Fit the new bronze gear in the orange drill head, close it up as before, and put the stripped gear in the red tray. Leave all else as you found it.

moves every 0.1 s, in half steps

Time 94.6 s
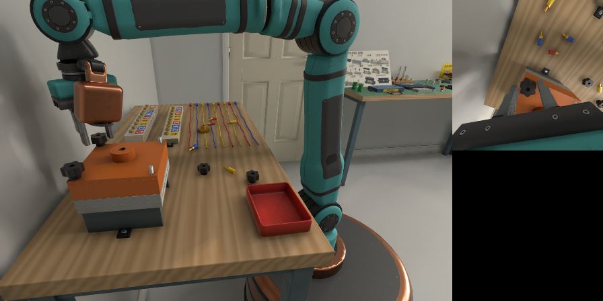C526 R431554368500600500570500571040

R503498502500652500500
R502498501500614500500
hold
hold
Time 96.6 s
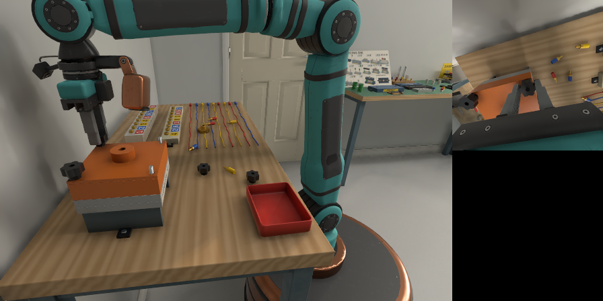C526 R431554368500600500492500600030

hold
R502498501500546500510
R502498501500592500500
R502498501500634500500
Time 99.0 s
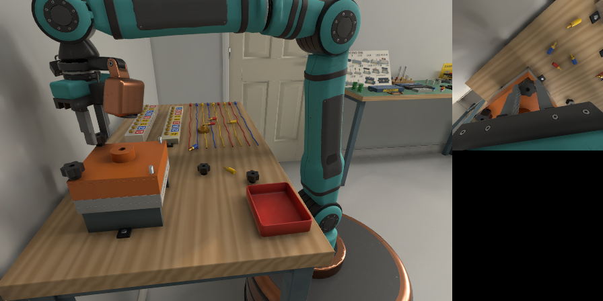C526 R431554368500600500521500598030

hold
hold
hold
hold
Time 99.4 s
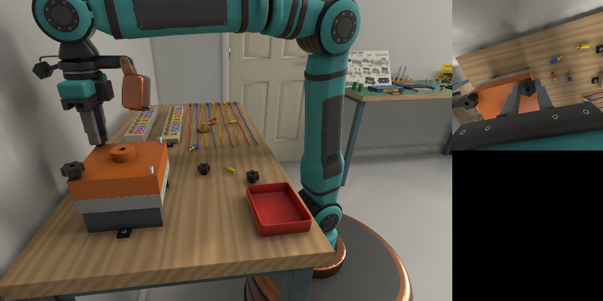C526 R431554368500600500492500600030

hold
R503496502500546500510
R503496502500594500500
R503496502500634500500
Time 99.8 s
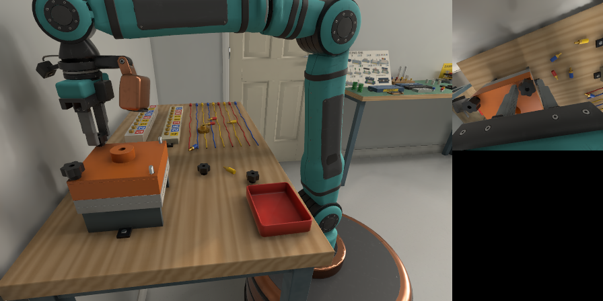C526 R431554368500600500508500600040

R502498501500652500500
R502498501498656499500
R502498501498658499500
R502498501499660502500
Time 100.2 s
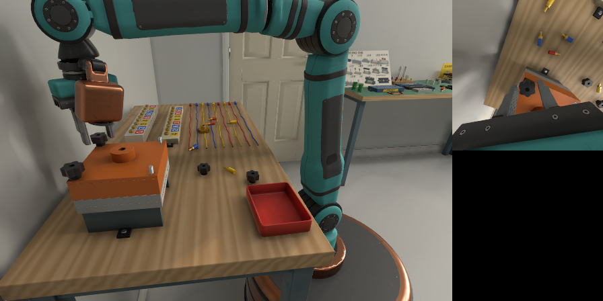C526 R431554368500600500577500564040

R502498501500652500500
R502498501500614500500
hold
hold
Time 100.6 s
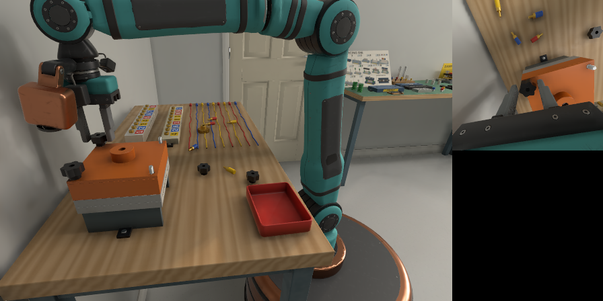C526 R431554368500600500600500505040

R503496502
hold
hold
R503496502499454502460
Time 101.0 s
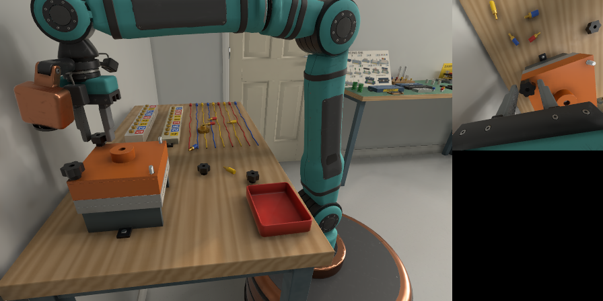C526 R431554368500600500600500498040

R502498501499408502500
R502496501499366502500
R503496502500348500500
R503496502500342500500
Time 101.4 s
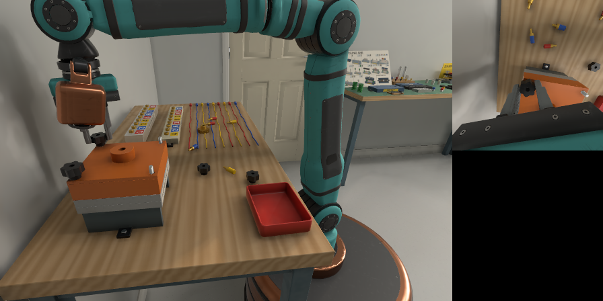C526 R431554368500600500581500559030

R503496502500342500500
R503496502500340500500
R503496502500348500500
R503496502500386500500
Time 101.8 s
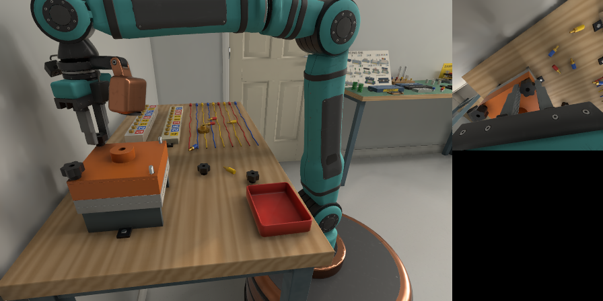C526 R431554368500600500512500599030

hold
hold
hold
hold
